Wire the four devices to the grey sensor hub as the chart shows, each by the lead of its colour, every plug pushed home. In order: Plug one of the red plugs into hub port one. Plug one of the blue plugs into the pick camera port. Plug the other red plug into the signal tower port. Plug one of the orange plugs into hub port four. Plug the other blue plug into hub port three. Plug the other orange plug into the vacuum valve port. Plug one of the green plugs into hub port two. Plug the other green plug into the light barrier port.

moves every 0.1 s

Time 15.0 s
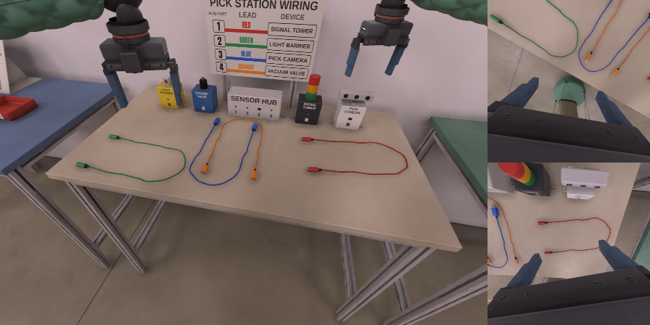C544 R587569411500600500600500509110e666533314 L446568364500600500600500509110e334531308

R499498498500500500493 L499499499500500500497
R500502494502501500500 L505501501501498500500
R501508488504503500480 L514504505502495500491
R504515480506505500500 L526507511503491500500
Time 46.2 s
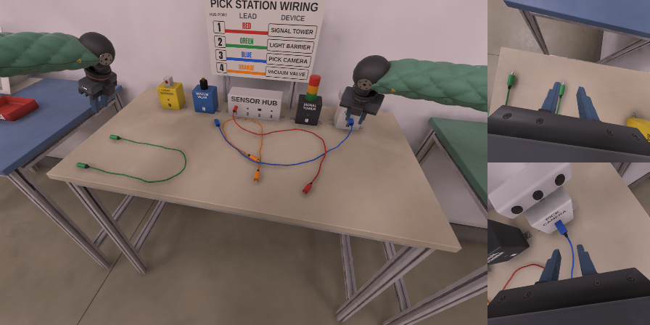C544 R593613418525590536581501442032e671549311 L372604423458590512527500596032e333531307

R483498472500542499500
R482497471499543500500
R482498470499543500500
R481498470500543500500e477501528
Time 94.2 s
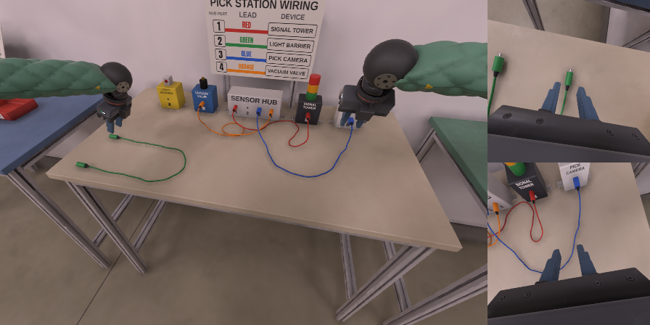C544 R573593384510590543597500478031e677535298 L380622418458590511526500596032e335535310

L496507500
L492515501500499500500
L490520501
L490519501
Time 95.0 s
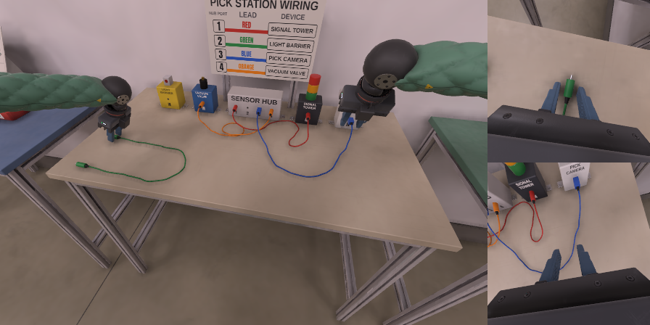C544 R573593384510590543597500478031e677535298 L375633420458590511526500597032e335541311

hold
L500498499500500500468
hold
hold
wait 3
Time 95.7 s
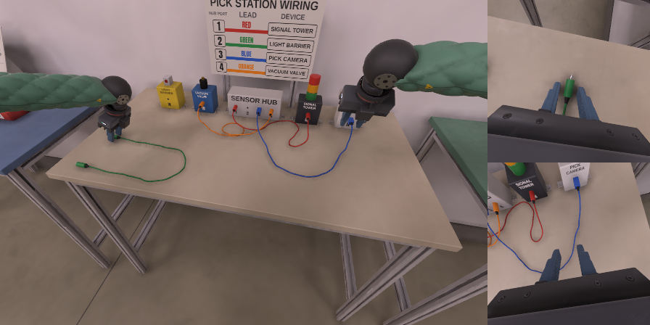C544 R573593384510590543597500478031e677535298 L375633420458590511526500597030e335541311

hold
hold
hold
hold
L501489499501501500500
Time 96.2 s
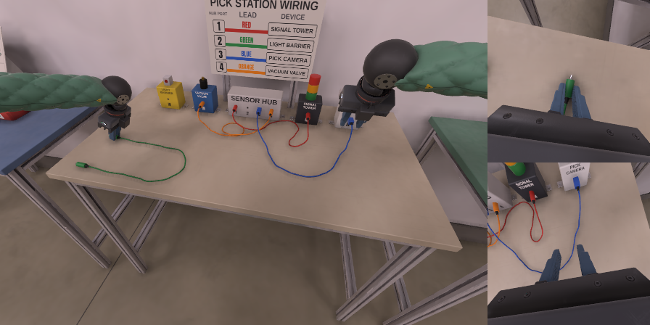C544 R573593384510590543597500478031e677535298 L375633420458590511526500597014e335541311

L503478499501503500500
L506465500500506500500
L511459501500509500500e504484501
L528460504500514500500e510481507
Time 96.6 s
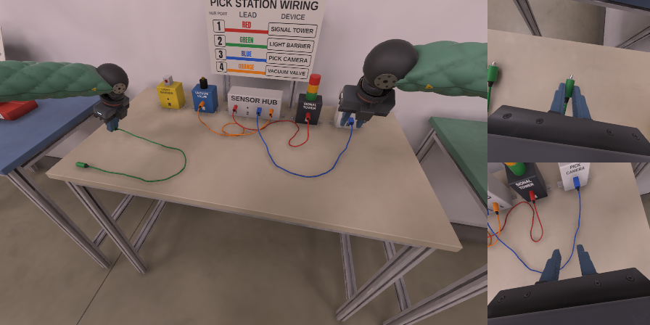C544 R573593384510590543597500478031e677535298 L377621420459590515533500594014e334535309

L545469506500518500500
L559483508500521500500
L562494509500521500500
L566500508500522500500
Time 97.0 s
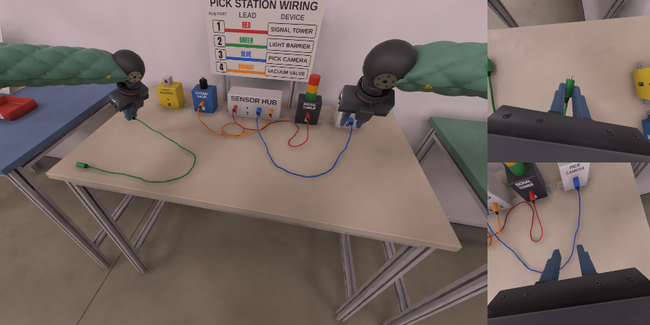C544 R573594384510590543597500478031e677535298 L399613424464590526558500581014e340531315

L565499508500522499500e529498528
L564499507500522499500
L564499507500522499500
L564500506500521500500
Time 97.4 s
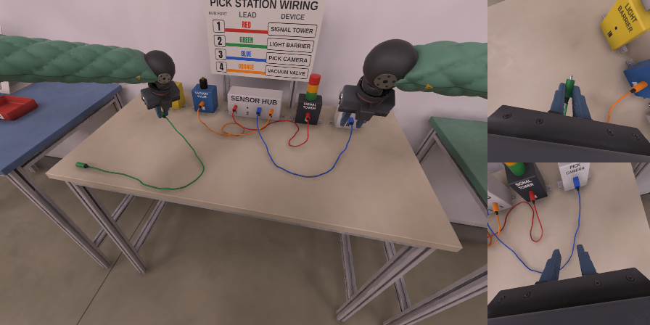C544 R573593384510590543597500478031e677535298 L426613427474590535581500559014e351530325

L565499507500521500500
L565499507500522499500e535503527
L564499507500522499500e536504526
L564499506501521499500e537505525
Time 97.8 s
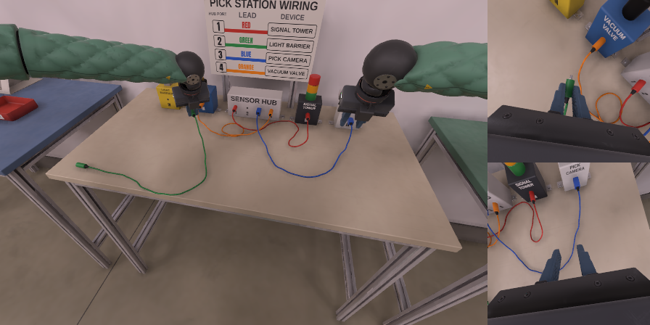C544 R572594384510590543597500478031e676535298 L453614431486590541595501532014e363530334

L565499506500521499500
L562498506500521500500
L559499506500520500500
L554500506501518499500
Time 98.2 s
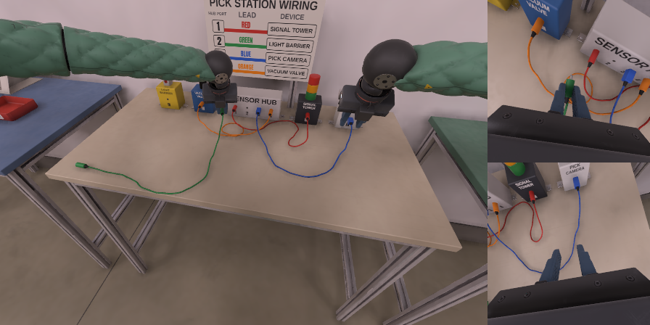C544 R572594384510590543597500478031e676535298 L480614434498590543600501502014e378531343

L546503507501516499500
L535508510500513499500
L525512514500509500500
L513514515501505500500e522516511
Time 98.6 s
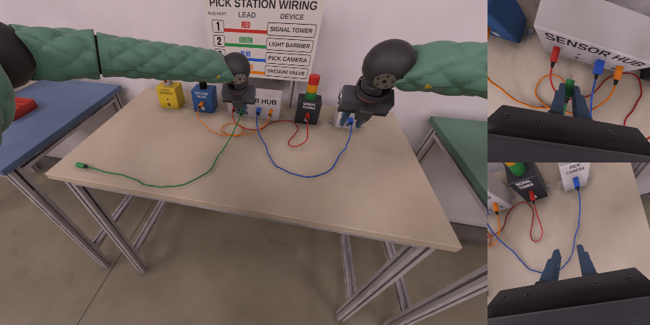C544 R572594384510590543597500478031e676535298 L496618439507590542599500483014e388536349

L507514513501504500500e518515509
L502510510e514513507
L501507506
hold
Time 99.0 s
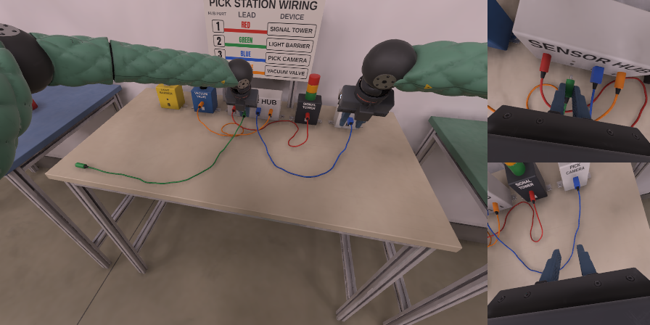C544 R572594384510590543597500478031e676535298 L498623444508590542598500480014e392539351

L500499500
hold
hold
hold
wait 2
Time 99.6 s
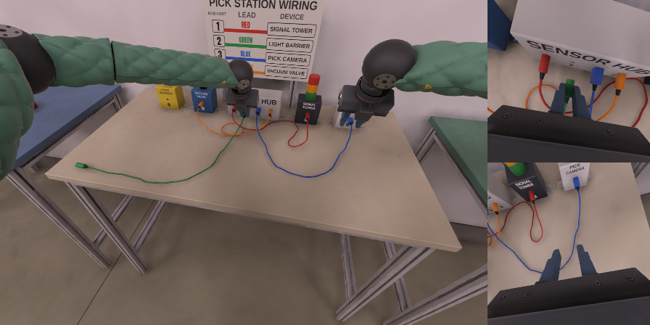C544 R572594384510590543597500478031e676535298 L498623444508590543598500480014e392540351

L499498502
L499498506500501499500
L499498509
L499498510
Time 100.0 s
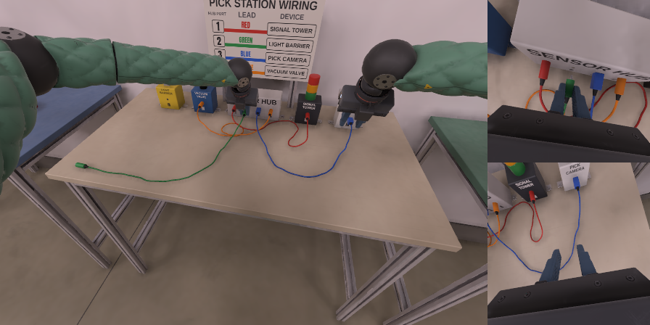C544 R572594384510590543597500478031e676535298 L498623447510590542598499479014e393541351

L500498507
L500498505
L501498505
L501498506
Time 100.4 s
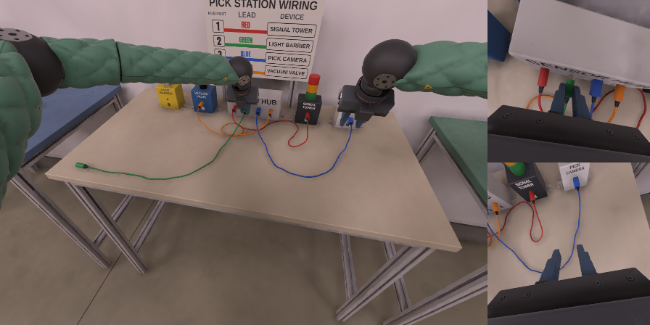C544 R572594384510590543597500478031e676535298 L499623450510590542598499479014e395541352

L501499506
L500499506
L500499507
L500499507501499500500
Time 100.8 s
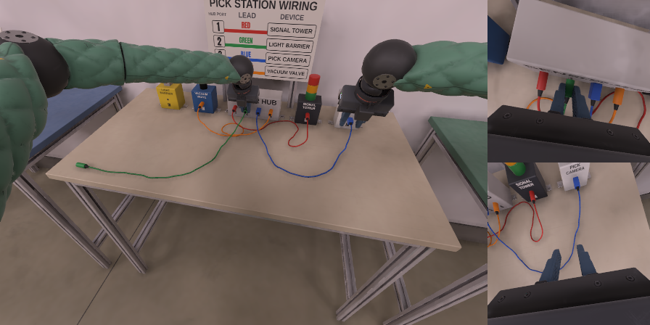C544 R572594384510590543597500478031e676535298 L499623452509591541598500479014e397542353

L500499507
hold
hold
L499498500
L498498498
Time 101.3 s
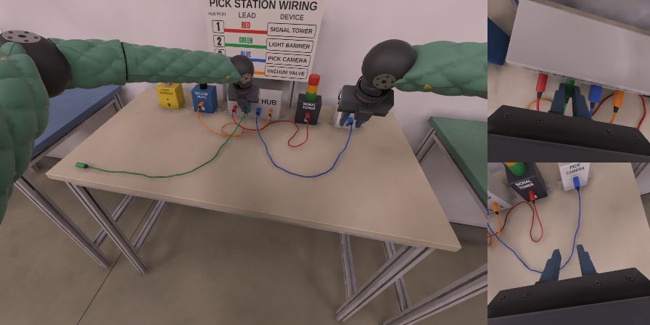C544 R572594384510590543597500478031e676535298 L499623453509590542598500480014e397542353

hold
L498498498501500500518
L499498498500500500500
hold
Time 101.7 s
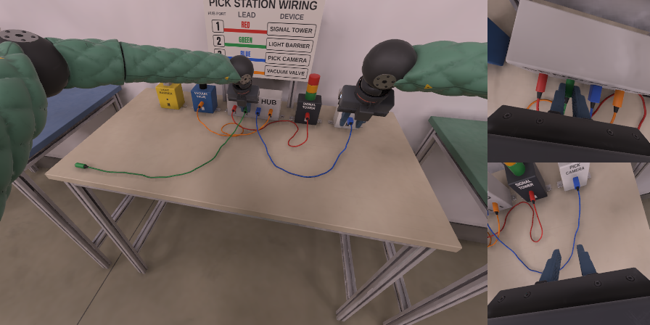C544 R572594384510590543597500478031e676535298 L499623452509590542598500479024e397542353

hold
hold
hold
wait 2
L497491492
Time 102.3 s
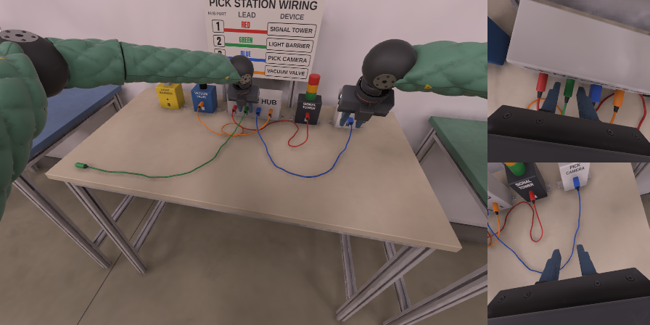C544 R572594384510590543597500478031e676535298 L499623452509590542598500480032e397542353

L495482485
L487475477500497500500
L477474472500494500500
L461481470500489500500
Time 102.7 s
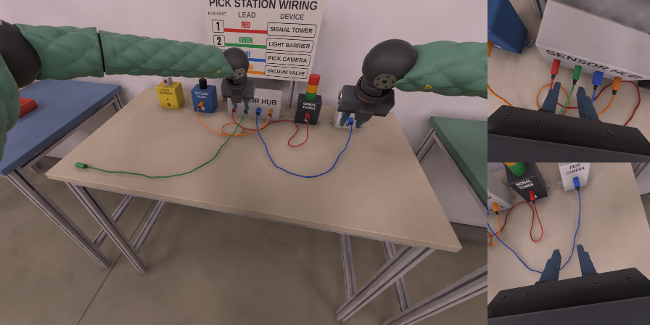C544 R572594384510590543597500478031e676535298 L492614443507590543599500485032e389536349

L448489469500484500500e465488483
L440496469500480500500e461492480
L439497470500480500500e462494479
L438499470499480500500e464497479
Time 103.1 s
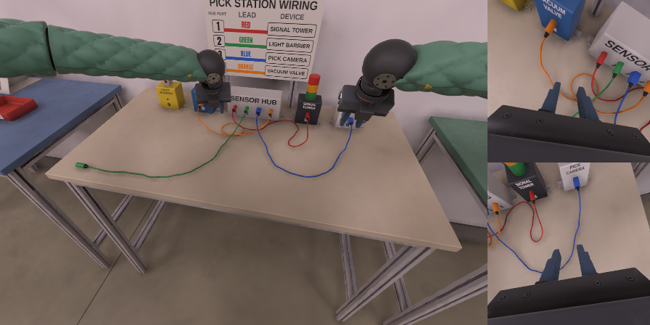C544 R572593384510590543597500478031e676535298 L469612430495590544599499512032e371530339

L439498470499480500500e466496478
L438499469499479500500
L438499470500479500500
L437499470500479501500
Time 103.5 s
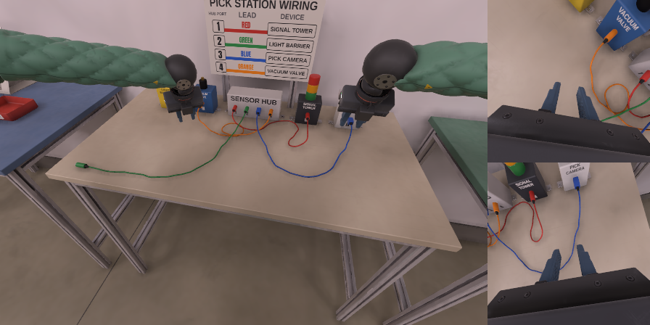C544 R572594384510590543597500478031e676535298 L444612418483590541591499541032e354528327

L438499470499479501500
L438499469499479500500e469503472
L437499469500479500500e469501469
L438498469500479500500
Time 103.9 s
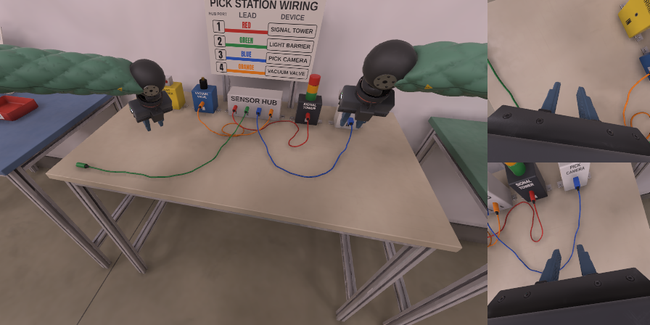C544 R573594384510590543597500478031e677535298 L419612405472590534576499566032e340528313

L438499468499479501500
L439499469499479501500
L440499469499480500500e474507466
L439499469500480500500e475506464
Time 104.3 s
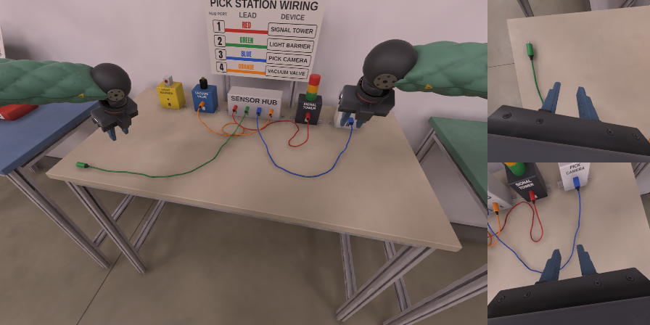C544 R573594384510590543597500478031e677535298 L394612393464590524554500584032e327531297

L442499470500480501500
L449504473500482501500
L457510477499485500500
L468516483499489500500
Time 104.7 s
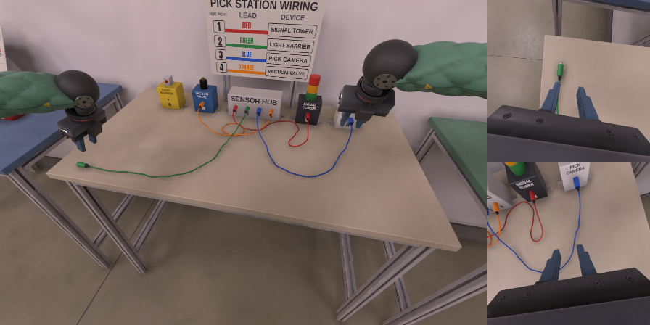C544 R573593384510590543597500478031e677535298 L375615383459590514532500595032e317535283

L478520488500491501500
L488518492500494501500e499506501
L494513495500497500500e502503505
L497507497
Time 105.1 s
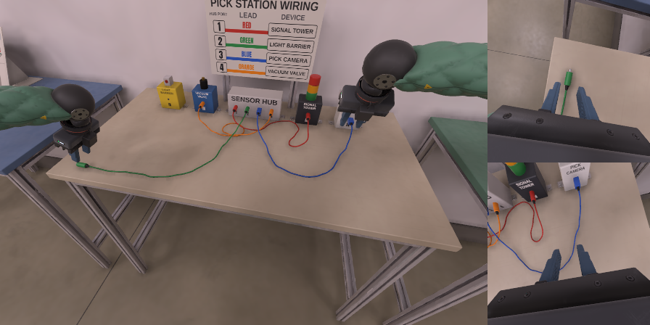C544 R573594384510590543597500478031e677535298 L370622380458590511525500597032e315538279

L499502498
hold
hold
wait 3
L501499500
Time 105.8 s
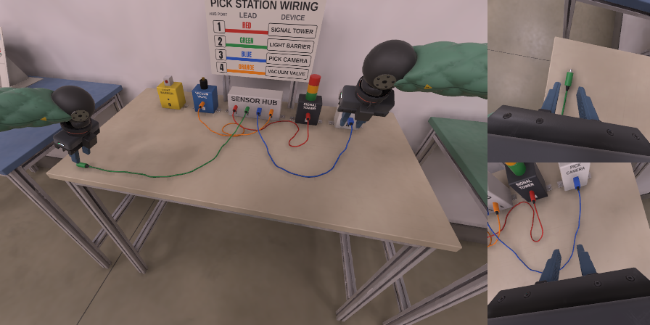C544 R573594384510590543597500478031e677535298 L370623380458590511525500597032e315538279

hold
L501498499
hold
hold
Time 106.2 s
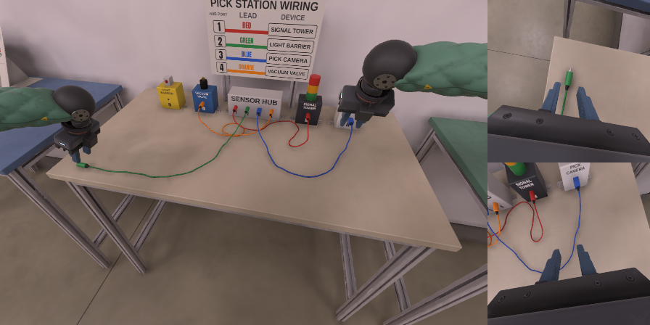C544 R573594384510590543597500478031e677535298 L370622380458590511525500597032e315538280

L497507500500499500500
L493515501
L491520501500499500500
L491518501
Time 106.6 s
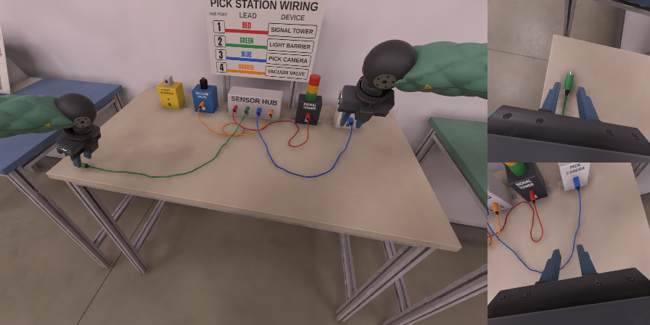C544 R573594384510590543597500478031e677535298 L367629381458590510524500597032e315541280

L492515501
L494511500
L497505500
hold
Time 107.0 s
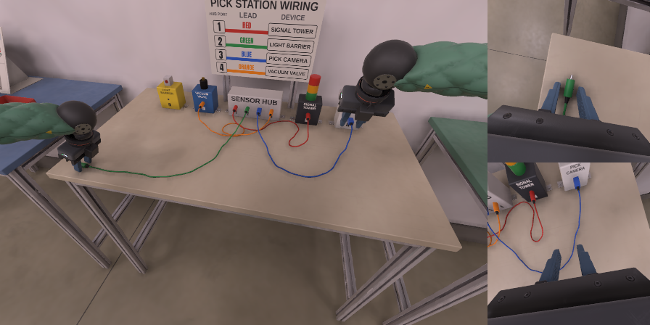C544 R573594384510590543597500478031e677535298 L365633381458590510524500597032e315543280

hold
L500498499500500500468
hold
hold
hold
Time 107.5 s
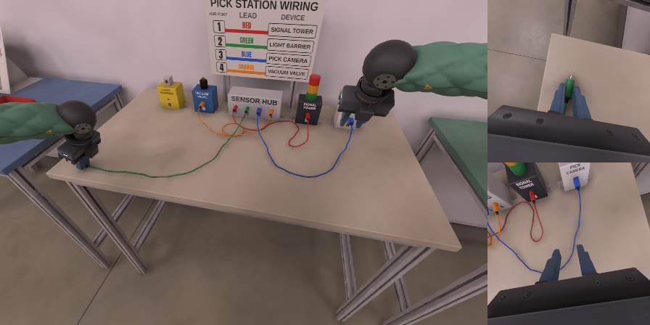C544 R573594384510590543597500478031e677535298 L365633381458590510524500597014e315543280

hold
hold
L501488500500502500500
L502476503500505500500e502492502
L505463506501509500500e502486500
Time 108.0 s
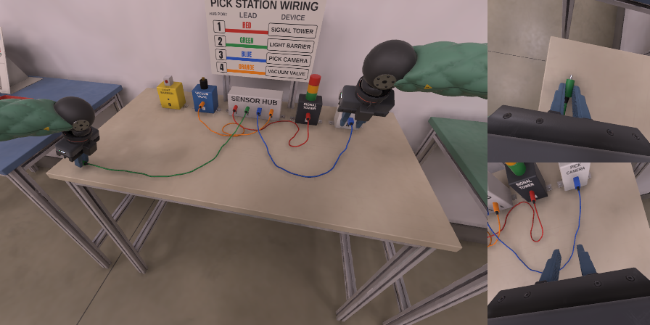C544 R573594384510590543597500478031e677535298 L365629382458590511527500596014e315541279

L508456512501513500500e503483501
L517461526500521500500
L526472543500527500500
L534486555500531500500
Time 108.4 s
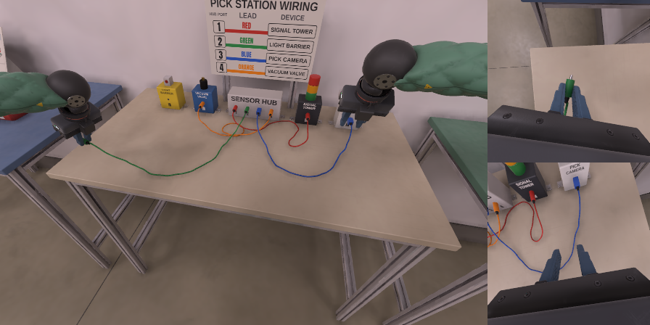C544 R573593385510590543597500478031e677535299 L372614393463590523553500585014e317535283

L536496558500532500500e524494542
L537500558501532500500e526496543
L537499557501532500500e527498542
L538499558501533500500
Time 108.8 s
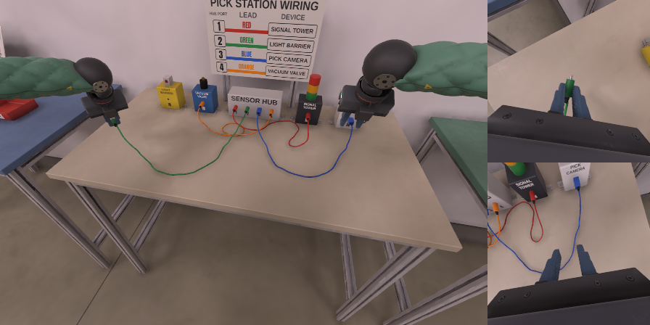C544 R573594384510590543597500478031e677535298 L387614417477590536585501553014e326532298

L538500557501533499500
L536500554501531499500
L534501552501529499500
L530501547501526500500e532510538
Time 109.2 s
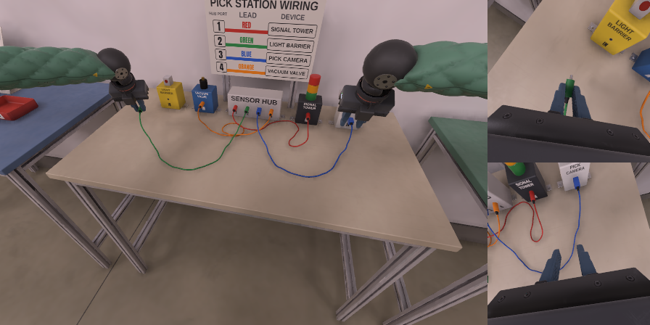C544 R573594384510590543597500478031e677535298 L401614440495590542599500512014e337535312

L526503542501523500500
L521508535501518500500
L515513529500513500500
L509515523500508500500
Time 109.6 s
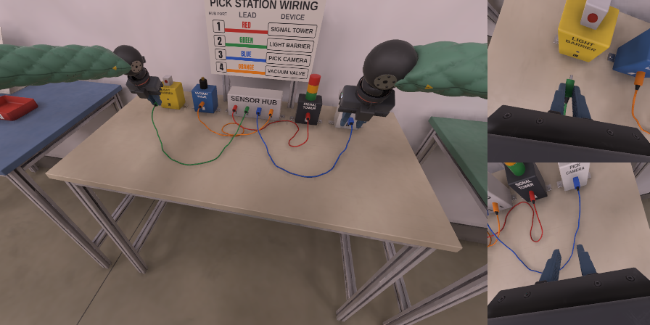C544 R573594384510590543597500478031e677535297 L411617456506590542599500485014e347539323

L504515518501505500500
L502512511
L501507506500501499500
L500503502
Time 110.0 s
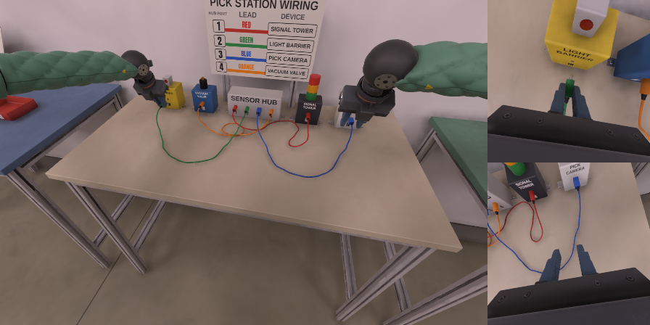C544 R573594384510590543597500478031e677535297 L412623462509590542598500480014e351544327

hold
hold
L499498499
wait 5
L498498498
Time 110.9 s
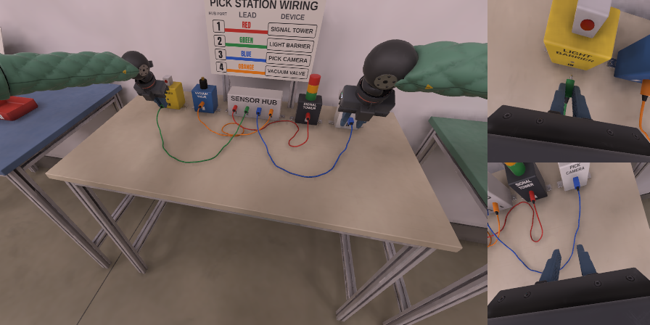C544 R573594384510590543597500478031e677535297 L412623462509590542598500480014e351544328

hold
hold
hold
L499499503
L499498507501500501500
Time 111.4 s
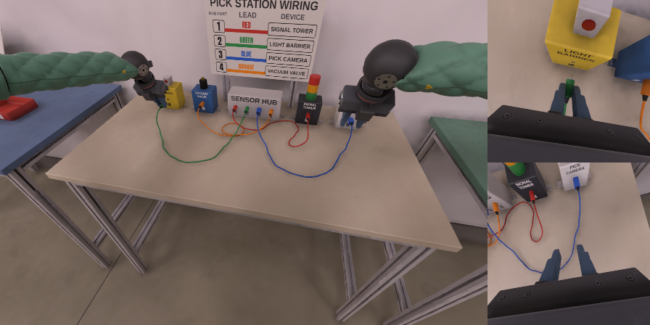C544 R573594384510590543597500478031e677535297 L412623463509590542598499480014e351544328

L499498509
L500498509
L499499508
L500499506
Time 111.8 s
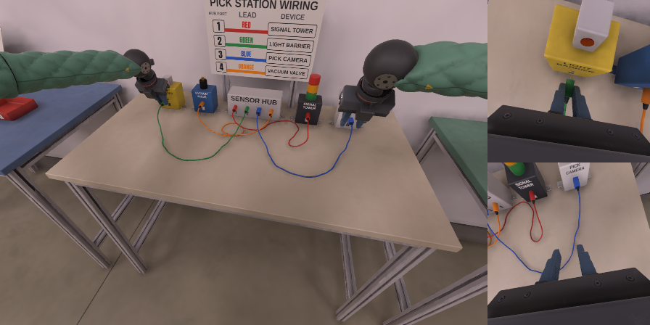C544 R573594384510590543597500478031e677535297 L412623467508590542598501480014e354545330

L500499505
L501498505
L501498505
L500499506
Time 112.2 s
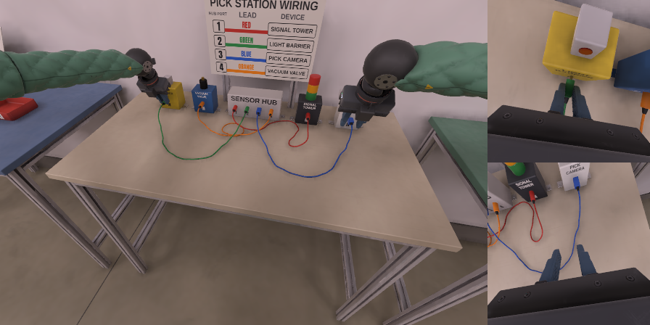C544 R573594384510590543597500478031e677535297 L413623469508590542598500479014e356546332

L500498507
L500498507
L499499507
hold
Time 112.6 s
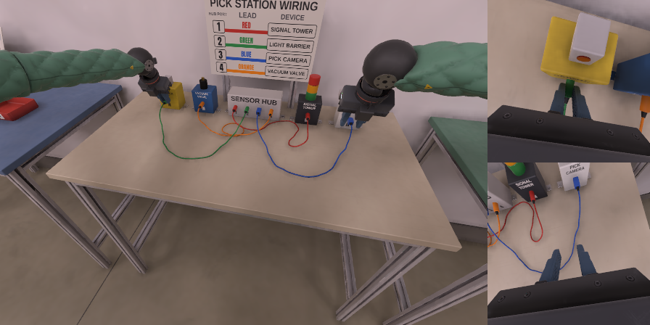C544 R573594384510590543597500478031e677535298 L413623471509591541598500479014e358547334

hold
L498498500
L498498498
L498498498501500500500
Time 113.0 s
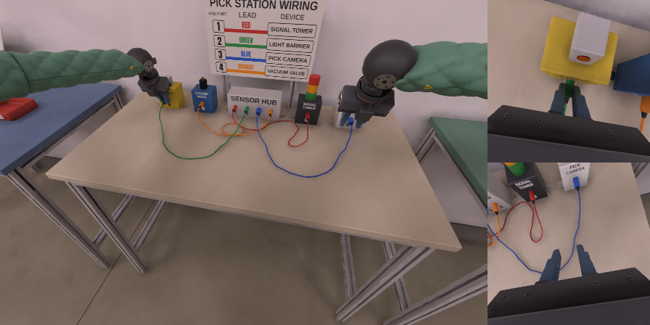C544 R573594384510590543597500478031e677535298 L413623470509590542598500479014e357546333

L498498498500500500518
hold
hold
hold
hold
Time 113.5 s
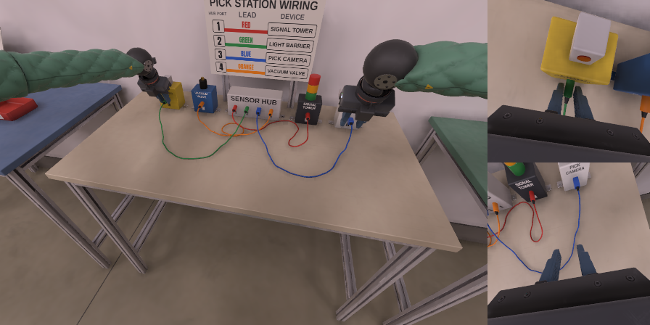C544 R573594384510590543597500478031e677535297 L413623470509590542598500479031e357546333

hold
hold
hold
hold
L498491493
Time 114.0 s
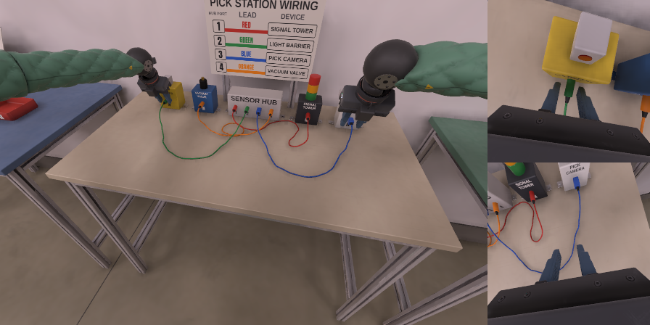C544 R573594384510590543597500478031e677535297 L413623470508590542598500479032e357546333

L496482485e495492495
L491472477e488485489
L488467471
L481463465
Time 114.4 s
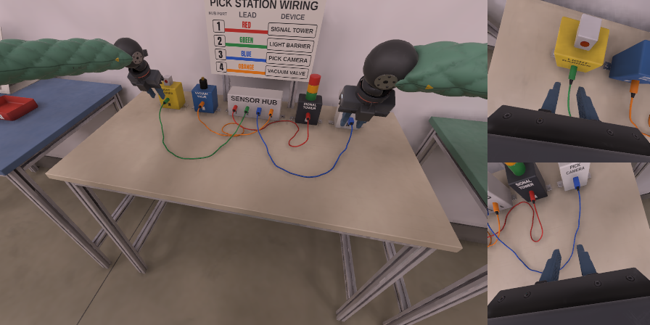C544 R573594384510590543597500478031e677535297 L409612460508590542598501480032e350539326

L476462461
L472462459
L471463459
L474468463
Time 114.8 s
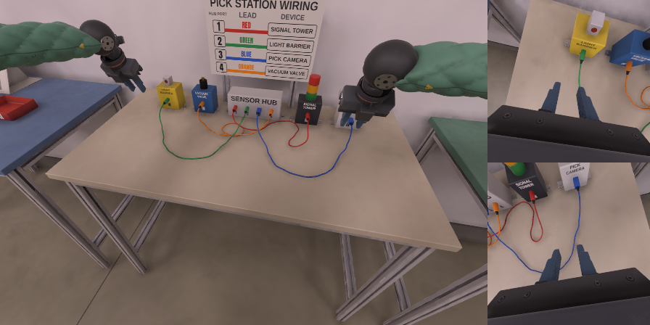C544 R573594384510590543597500478031e677535298 L398597444508590543598501480032e336533311

L477471468e481493474
L481476473e486493479
L484479478
L488485483
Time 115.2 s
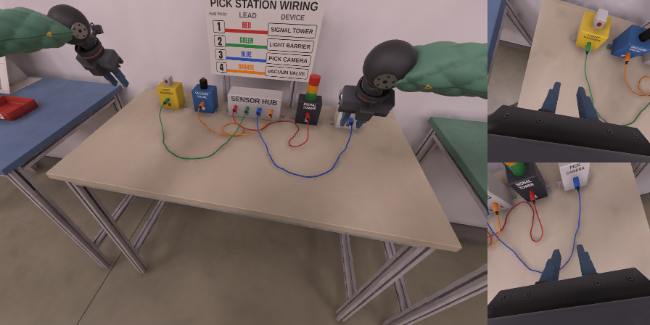C544 R573594384510590543597500478031e677535298 L391588434508590542598500479032e328530299

L492489488
L495494493
hold
hold
hold
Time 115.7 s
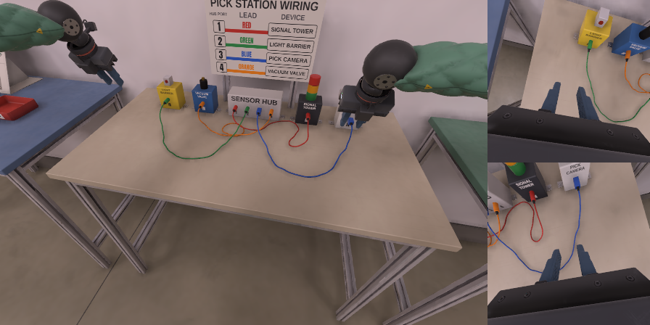C544 R573594384510590543597500478031e677535298 L389586432509590542598500479032e326529296

hold
hold
L501498499
hold
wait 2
